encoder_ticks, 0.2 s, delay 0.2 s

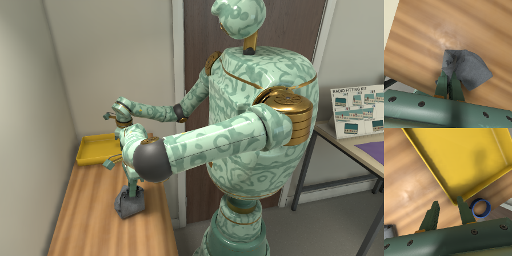R joints 29 26 -21 102 139 151 -24, 461 -302 93, 10 -19 -98, -32 -93 15, 38. L joints 86 10 -108 93 99 -91 129, 431 18 95, 15 9 -98, 24 -97 -6, 6. Torso joints 424. Base. Camera 368 690 696, -19 -86 -48, -98 22 0
2374,2339,1812,3205,3624,3761,1780,38,3028,2160,822,3104,3177,1012,3512,6,424,0,0,2048

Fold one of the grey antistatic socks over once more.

2374,2339,1813,3205,3625,3761,1780,38,2974,1933,830,2767,3274,936,3344,0,424,0,0,2048
